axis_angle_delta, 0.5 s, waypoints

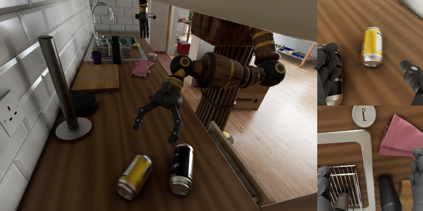R 435 -370 1114, 0 0 -100, 0 100 0, 126, tips 0 -75 145, 23 74 147, 0 74 147, -23 74 147. L 553 612 1037, 49 61 -62, 78 -63 0, 99, tips 0 59 145, 23 -58 147, 0 -58 146, -23 -57 147. Camera 643 948 1374, -23 -79 -57, -97 23 7

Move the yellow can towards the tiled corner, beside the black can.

right position: 0.0 -0.1 0.0; rotation: -0.04 -0.57 -0.82 0.2
left position: -1.4 -1.3 0.7; rotation: -0.25 -0.27 0.93 0.5; gripper: 10.0; thumb: 0.0 0.0 0.0; index: 0.0 0.0 0.0; middle: 0.0 -0.1 0.1; ring: 0.0 0.0 0.0
